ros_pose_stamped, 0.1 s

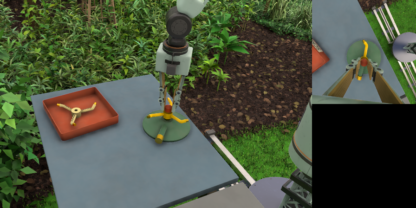R 478 526 110, 0 0 -100, -80 -60 0, 28. Base. Camera -197 1253 833, 58 -56 -59, -66 -75 7
pose: {position: {x: 0.4783, y: 0.5259, z: 0.1100}, orientation: {x: 0.895, y: -0.445, z: -0.001, w: 0.002}}
gripper: {position: 0.0276}
base: {forward: 0.0000, left: 0.0000, turn_left: 0.000}

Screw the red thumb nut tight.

pose: {position: {x: 0.4798, y: 0.5272, z: 0.1105}, orientation: {x: 0.796, y: -0.605, z: 0.000, w: 0.000}}
gripper: {position: 0.0000}
base: {forward: -0.0001, left: 0.0000, turn_left: 0.000}
